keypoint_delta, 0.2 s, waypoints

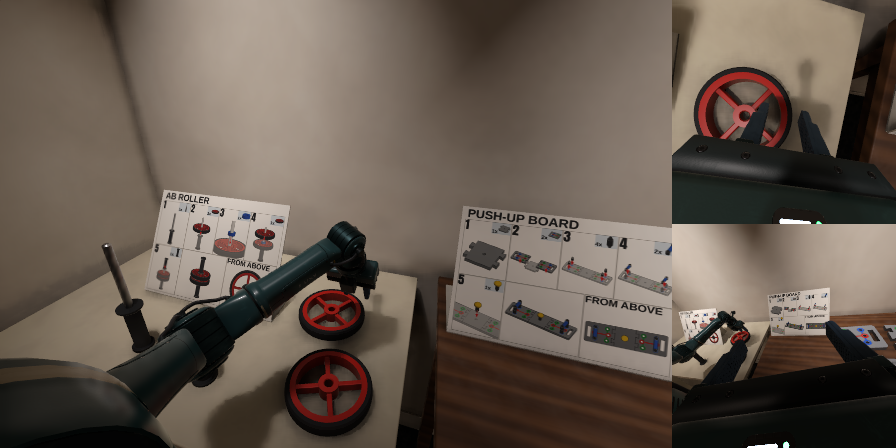R 387 72 -53, 7 22 97, 100 -2 -6, 110. L 51 460 590, 15 90 40, 94 -1 -34, 42. Base. Head 33 25. Camera 546, 0 42 91, 100 0 0

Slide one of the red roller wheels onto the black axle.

R500500500 L501501499 B500500500
